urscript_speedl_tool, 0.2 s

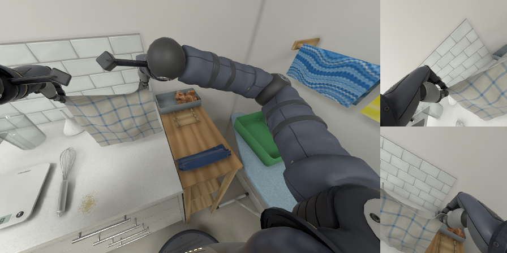R -156 219 414, -34 89 32, -31 -42 85, 0, tips 12 43 124, 17 53 126, 7 45 63, -10 43 56, -22 41 51. L -376 219 334, -23 90 36, 31 42 -85, 0, tips 13 -40 125, 17 -50 125, 6 -45 63, -10 -43 56, -22 -42 51. Base. Head -20 46. Camera 1442, 0 72 70, 100 0 0

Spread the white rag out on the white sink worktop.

speedl(in_tool([0.000, 0.000, 0.000, 0.00, 0.00, 0.00]), a=5) # right
rq_move(255) # right
set_thumb([0.000, 0.000, 0.000]) # right
set_index([0.000, 0.000, 0.000]) # right
set_middle([0.000, 0.000, 0.000]) # right
set_ring([0.000, 0.000, 0.000]) # right
set_little([0.000, 0.000, 0.000]) # right
speedl(in_tool([0.000, 0.000, 0.000, 0.02, 0.01, 0.00]), a=5) # left
rq_move(255) # left
set_thumb([0.000, 0.000, 0.000]) # left
set_index([0.000, 0.000, 0.000]) # left
set_middle([0.000, 0.000, 0.000]) # left
set_ring([0.000, 0.000, 0.000]) # left
set_little([0.000, 0.000, 0.000]) # left
set_base([0.000, 0.000, 0.00])
set_head([0.00, 0.00])
